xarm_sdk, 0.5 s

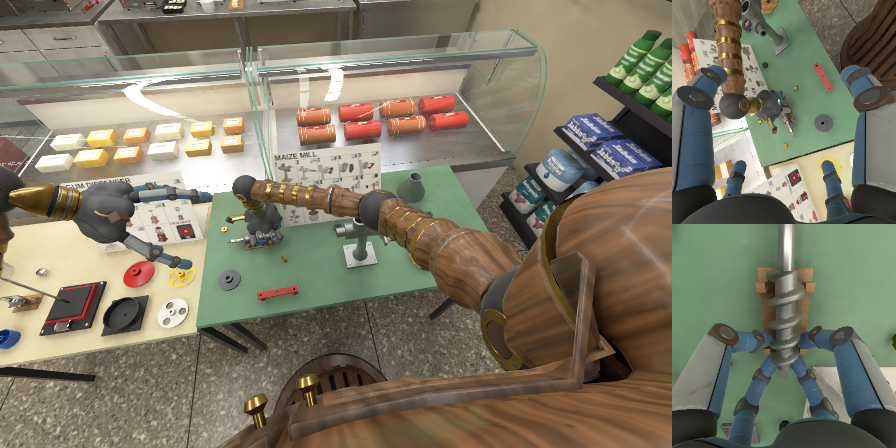R 697 37 30, -1 -7 -100, 58 -82 5, 38, tips 0 -36 178, 35 4 177, 4 22 177, -21 -4 176. L 559 219 389, 10 -62 -78, -100 -7 -7, 195, tips 0 110 179, 110 0 179, 0 -110 179, -110 0 179. Base. Camera 105 -21 900, 53 -19 -83, -34 -94 0
right.set_servo_cartesian([696.6, 37.0, 30.4, 177.1, 3.0, 35.1])
right.set_gripper_position(165)
right.move_thumb(0.0, -35.6, 177.7)
right.move_index(35.0, 3.9, 176.7)
right.move_middle(3.8, 22.0, 176.6)
right.move_ring(-20.6, -3.7, 176.3)
left.set_servo_cartesian([559.4, 218.7, 388.9, -175.1, -38.4, -89.0])
left.set_gripper_position(850)
left.move_thumb(0.0, 109.8, 178.8)
left.move_index(109.9, 0.0, 178.8)
left.move_middle(0.0, -109.9, 178.8)
left.move_ring(-109.8, 0.0, 178.8)
base.move(0.0, 0.0, 0.0)

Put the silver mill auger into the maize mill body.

right.set_servo_cartesian([696.8, 36.8, 38.2, 177.1, 2.9, 35.1])
right.set_gripper_position(100)
right.move_thumb(0.0, -18.7, 169.8)
right.move_index(15.6, -11.9, 167.4)
right.move_middle(-9.2, 2.9, 165.6)
right.move_ring(-2.1, 7.8, 165.2)
left.set_servo_cartesian([559.2, 218.6, 388.9, -175.1, -38.4, -89.0])
base.move(0.0, -0.1, 0.0)
